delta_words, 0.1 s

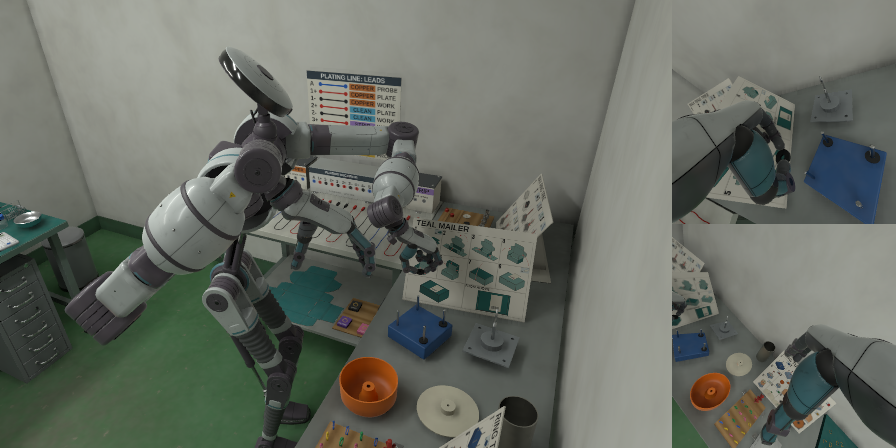R -28 553 788, 1 100 0, 99 -1 -11, 119, tips 21 -14 152, 30 130 154, 6 130 155. L 241 916 1243, 0 100 1, -99 0 -11, 11, tips 24 -36 134, 27 -77 135, 9 -56 78. Base. Camera 1127, -2 51 86, 100 3 0

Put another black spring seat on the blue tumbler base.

R away 1t500500500i500500500m500500500 L left 1 down 49 near 1 tipnear 1 close 11t501491497i501508496m500500500 B500500500
